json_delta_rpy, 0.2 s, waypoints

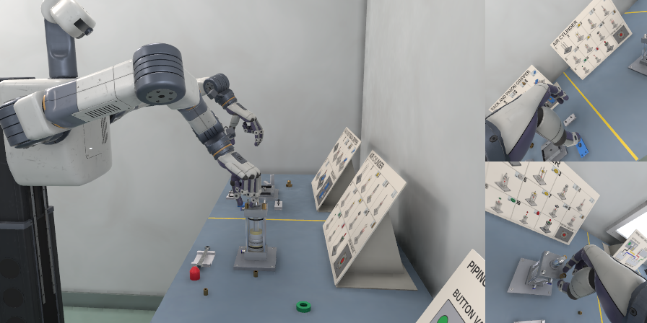R 534 -23 174, -1 1 -100, 94 -33 -1, 8, tips 15 31 124, 15 64 126, 7 43 74, -10 40 66, -21 39 59. L 499 370 273, 0 0 -100, -98 17 0, 72, tips 15 -4 124, 23 -90 126, 6 -90 125, -10 -40 66, -21 -39 59. Base. Camera 629 -1146 517, -9 98 -20, 100 9 -1

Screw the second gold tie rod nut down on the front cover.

{"right": {"position": {"x": 0.1, "y": 0.1, "z": 0.1}, "rotation": {"roll": 0.4, "pitch": -0.3, "yaw": 23.8}, "grip": 0.09, "thumb": {"thumb_x": 0.2, "thumb_y": 0.3, "thumb_z": 0.0}, "index": {"index_x": -0.6, "index_y": 0.0, "index_z": 0.0}, "middle": {"middle_x": -0.1, "middle_y": 0.1, "middle_z": -0.3}, "ring": {"ring_x": 0.1, "ring_y": -0.1, "ring_z": -0.2}, "little": {"little_x": 0.0, "little_y": -0.2, "little_z": 0.0}}, "left": {"position": {"x": 0.2, "y": 0.0, "z": -0.4}, "thumb": {"thumb_x": 0.1, "thumb_y": 0.6, "thumb_z": 0.0}, "index": {"index_x": 0.9, "index_y": -0.6, "index_z": 0.0}, "middle": {"middle_x": -0.1, "middle_y": -0.7, "middle_z": 0.0}, "ring": {"ring_x": 0.0, "ring_y": 0.0, "ring_z": 0.1}, "little": {"little_x": 0.1, "little_y": -0.4, "little_z": -0.8}}, "base": {"forward": -0.1, "left": 0.3, "turn_left": 0.0}}
